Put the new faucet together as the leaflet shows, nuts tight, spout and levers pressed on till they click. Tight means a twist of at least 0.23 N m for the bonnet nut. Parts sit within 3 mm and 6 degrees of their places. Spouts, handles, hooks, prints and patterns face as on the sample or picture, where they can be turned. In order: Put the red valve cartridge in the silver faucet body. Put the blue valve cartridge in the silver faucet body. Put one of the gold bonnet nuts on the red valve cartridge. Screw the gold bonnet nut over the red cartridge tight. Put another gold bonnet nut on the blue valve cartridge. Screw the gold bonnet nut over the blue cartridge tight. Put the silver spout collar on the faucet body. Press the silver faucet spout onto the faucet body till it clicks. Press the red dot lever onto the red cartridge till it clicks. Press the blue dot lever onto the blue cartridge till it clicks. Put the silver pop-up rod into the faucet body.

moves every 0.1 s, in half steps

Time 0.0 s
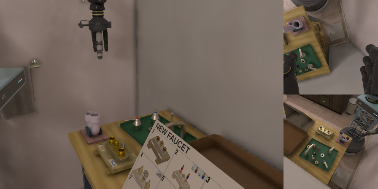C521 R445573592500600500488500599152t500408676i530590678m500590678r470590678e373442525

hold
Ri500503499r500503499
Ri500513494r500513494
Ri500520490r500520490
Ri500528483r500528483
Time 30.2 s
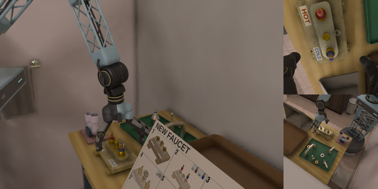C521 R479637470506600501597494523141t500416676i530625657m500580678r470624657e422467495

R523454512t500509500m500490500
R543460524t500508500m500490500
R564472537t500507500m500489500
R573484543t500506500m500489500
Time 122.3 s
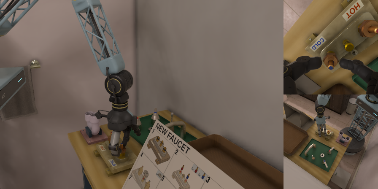C521 R479645470500600499522501597036t500469657i530623659m500529660r470623659e428473486

R500498500502478500500r500502498
Ri500501499
hold
Rt500502500m500498500
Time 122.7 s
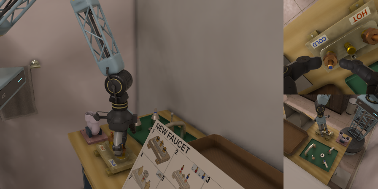C521 R479645470500600500512500599036t500469657i530624657m500529660r470625657e428473483

Rt500505500m500495500
hold
Rm500495500
Rt500503500m500495500
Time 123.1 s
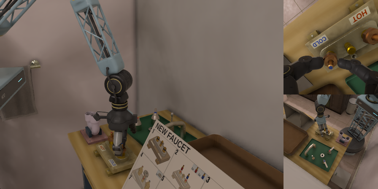C521 R479645470500600500513500599028t500473658i530624657m500524660r470625657e428473483

Rt500499500m500498499
Rt500502498i500496504m500494497r500495504
Rt500504497i500493506m500490495r500493506
R500500498500510500500t500505497i500493506m500489495r500493506
R500500498498550500500t500507498i500492506m500487495r500492506
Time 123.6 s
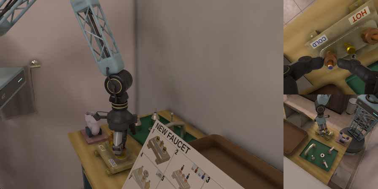C521 R479645470500600500515500599028t500473657i530619662m500524660r470619662e428473484

R500500498498592500500i500492506r500492506e508506553
R500500498500614500500i500492506r500492506
R500502498500618500500t500507497i500492505r500492505
R500502498500618502500i500492505r500492505e511514565
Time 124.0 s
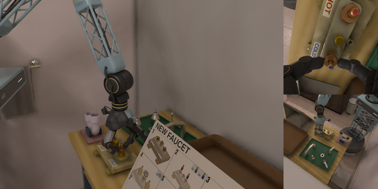C521 R479645470500600500577500564027t500473658i530610669m500524660r470610668e429474494

R500502498498618502500i500492505r500492505
R498502498498616500500i500492504r500492505
R498502498500612500500r500492504
R500502498500608500500e510522561
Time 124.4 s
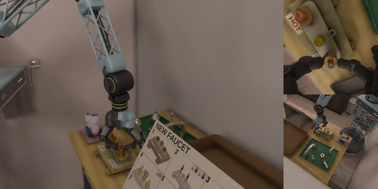C521 R479645469500600500599500486027t500473658i530600674m500524660r470600674e431477506

R500502498500604502500i500495502
R500502500498572500500r500497501
R500502500500532500500
hold
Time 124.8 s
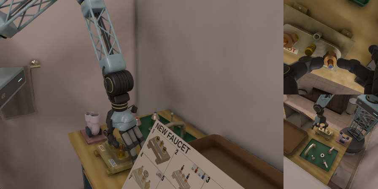C521 R479645469500600500579500438027t500473658i530595676m500523660r470595676e432480515

hold
Rt500504498m500493497
R500500500498490500500t500501500m500499500
R500502500498456500500t500499500m500501500
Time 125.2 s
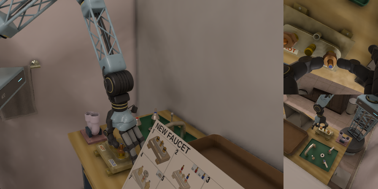C521 R479645469500600500580500440027t500473658i530595676m500523660r470595676e432480515

R498502502500418500500
R498500500502396500500t500498500m500502500
R500500498500390500500t500498500m500502500e493482444
R500500500500386500500t500496500m500504500
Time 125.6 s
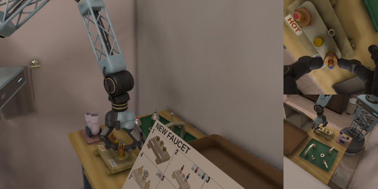C521 R479645469500600500600500502030t500472658i530595676m500525660r470595676e431477505

R500500502500384500500m500504500
R500498500502384500500m500504500e491486443
R500498498502384500500t500499500i500513493m500502500r500514493
R500500500500384500500i500517491m500500499r500517491
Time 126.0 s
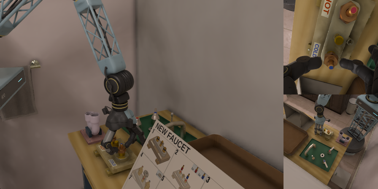C521 R479645469500600500565500576037t500469658i530597675m500530661r470597675e429474493

R500500500500386498500i500517490m500499500r500517490
R500500500500418500500i500515489m500499500r500516489
R500498500500462500500i500513490r500513490
Rt500501500r500510492
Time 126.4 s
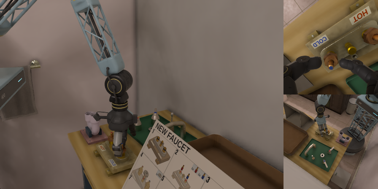C521 R479645469500600499512501599037t500469658i530618662m500529660r470620661e428473485

Ri500506496
Ri500503497m500499500
Rt500504500m500496500r500503497
Rt500505500i500501499m500495500r500502498
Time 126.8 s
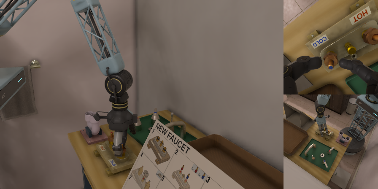C521 R479645469500600499512501599034t500470658i530624657m500527660r470623658e428473485

Rm500495500
Rt500504500m500495500
Rm500499500
Rt500498499m500498499
Rt500501498i500497503m500494497r500501499
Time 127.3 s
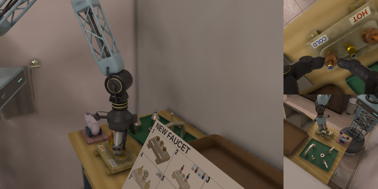C521 R479645469500600499513501599027t500474658i530625656m500524661r470622659e428473485

Rt500504497i500493506m500489495r500497503
Rt500506497i500493506m500487494r500493506
R500500498500502500500i500492506r500491507
R500500498500534500500t500507497i500492506m500487494r500491507
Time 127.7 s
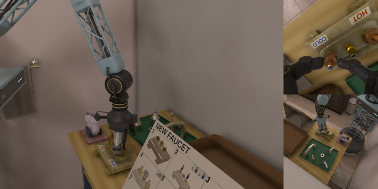C521 R479645470500600499513501599027t500473657i530618663m500524660r470616664e428473485

R500500498500578500500i500492506r500493505
R500502500500608500500i500492505r500495504e511506555
R500502500500618500500i500492505
R500502500500618500500i500492505
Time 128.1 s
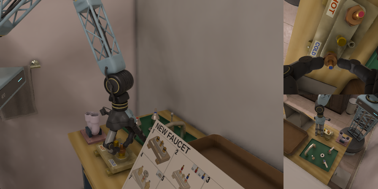C521 R479645469500600500572500570027t500474657i530608669m500524660r470609670e430474494

R500502498500618500500i500492505e508516562
R500502498500616500500i500492504
R498502500500614502500
R498502500500610502500
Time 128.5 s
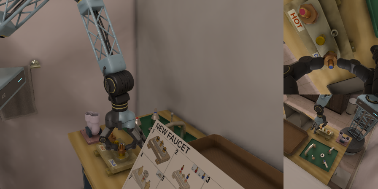C521 R479645469500600500600500504026t500474657i530599674m500523660r470606671e431477506

R500502500498608500500i500496502e508522564
R500502502498586500500
R500502502500546500500
hold
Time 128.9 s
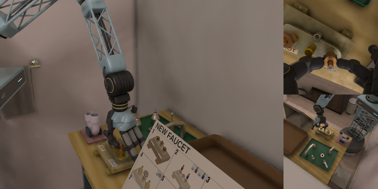C521 R479645469500600500579500439025t500474657i530595676m500522660r470606671e432481515

hold
hold
R498500500t500503499m500494498r500501499
R498498500500492500500t500501500m500499500r500501500
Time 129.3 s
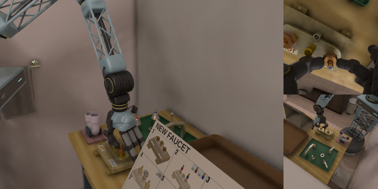C521 R479645469500600500579500439025t500474657i530595677m500522659r470606672e432480515

R498500500500458500500t500499500m500501500r500501500e497494486
R500500500500418500500
R500502500500396500500t500498500m500501500
R500500500500390500500t500498500m500501500
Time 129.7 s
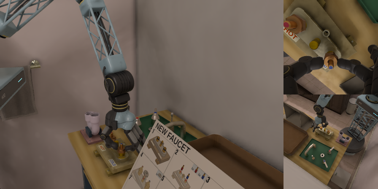C521 R479645469500600500599500483028t500473657i530595677m500524660r470606672e431478508

R500500500500388500500t500495500m500503499
R500500502500386500500t500496500m500503499
R498500500502384500500m500503499e493486442
R500498500502384500500t500499500i500510495m500502500r500507495
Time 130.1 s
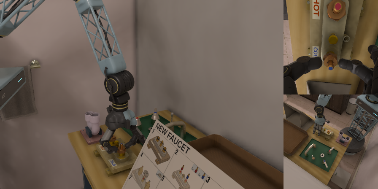C521 R479646470499600500580501560035t500469657i530595677m500527659r470605672e430475496

R500498498500384498500i500517491m500501501
R500500500500384498500i500523486r500513490
R500500500500416500500t500500501i500519487r500511492
R500500500500462500500
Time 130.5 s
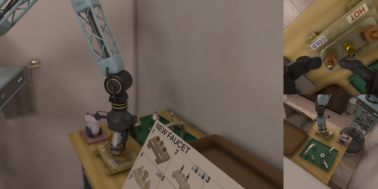C521 R479645469500600499516501599036t500469657i530617664m500528660r470613667e428473485

Ri500507494
Ri500504496r500505496
Rt500501500i500503497r500507494
Rt500505500m500496500
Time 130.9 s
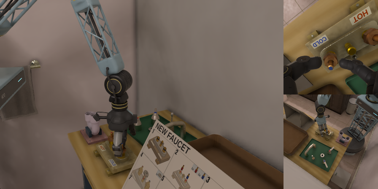C521 R479646469500600499512501599036t500469658i530621660m500528660r470620661e428473485

Rm500495500
Rt500505500m500495500r500502498
Rm500495500
Rt500499500m500501500
Rt500500499i500503497m500496498r500501499
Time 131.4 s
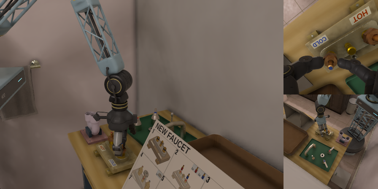C521 R479645470500600499513501599028t500473658i530621660m500524660r470623659e428473485

Rt500502498i500499500m500493497r500498502
Rt500501499i500498502m500495498r500496503
Rt500503499i500498501m500494498r500496503
R500500498500502500500i500499500m500493498r500497503
